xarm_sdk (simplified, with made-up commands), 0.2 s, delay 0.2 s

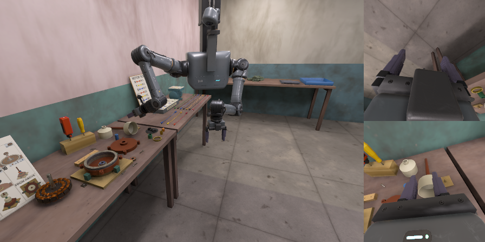R 194 -587 966, -48 -76 -44, -85 53 0, 40. L 462 -44 874, 0 0 -100, 7 -100 0, 94. Base. Camera 1356 -308 1374, -92 7 -38, 8 100 -3
right.set_servo_cartesian([193.9, -586.8, 966.5, 179.5, -63.7, -121.8])
right.set_gripper_position(360)
left.set_servo_cartesian([461.8, -44.3, 874.4, 180.0, -0.2, 3.9])
left.set_gripper_position(850)
base.move(0.0, 0.0, 0.0)

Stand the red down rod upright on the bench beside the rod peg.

right.set_servo_cartesian([188.1, -595.6, 977.2, 180.2, -54.8, -122.3])
